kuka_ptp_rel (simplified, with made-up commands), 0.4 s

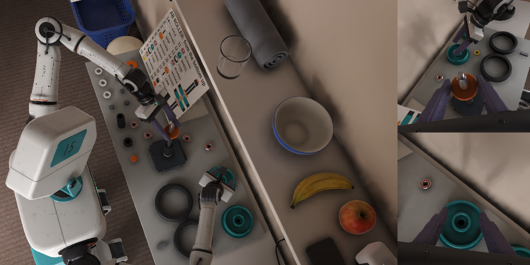R joints 88 32 -101 89 -112 44 34, 630 -66 90, 51 34 -79, 56 -83 0, 67. L joints -32 129 44 120 -56 40 -6, 462 124 285, 35 -50 -79, -82 -58 0, 56. Torso joints 349. Base. Camera 186 -373 1586, 26 32 -91, 92 -38 13

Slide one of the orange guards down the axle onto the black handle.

R: PTP_REL {A1 0.16, A2 0.05, A3 0.06, A4 0.09, A5 0.17, A6 0.14, A7 -0.06}
L: PTP_REL {A1 -7.91, A2 3.04, A3 -8.80, A4 3.82, A5 -13.97, A6 -15.17, A7 6.21}
L: GRIP(46.1)
SET_torso({t1 -1.6})
